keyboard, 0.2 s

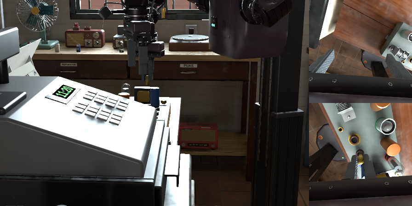R -26 355 1685, 1 100 0, -95 1 33, 12. L -47 248 1324, 0 100 0, -28 0 96, 110. Base. Camera 561, 0 26 97, 100 0 0

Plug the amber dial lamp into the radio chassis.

R> d20 f17 s38 x12
